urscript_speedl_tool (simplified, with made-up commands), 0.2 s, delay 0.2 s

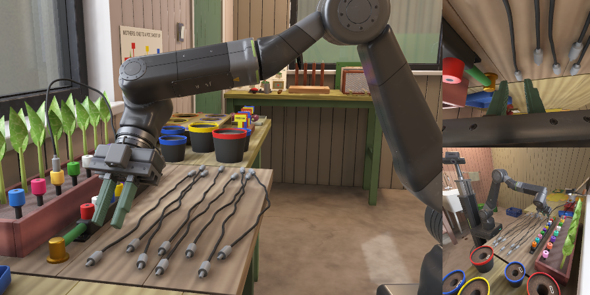R -180 262 651, -22 75 -62, 95 1 -32, 24. Base. Camera 314, 0 22 98, 100 0 0

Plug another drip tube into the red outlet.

speedl(in_tool([-0.001, 0.002, 0.001, 0.00, -0.01, 0.02]), a=5)
rq_move(200)
set_base([0.000, 0.000, 0.00])
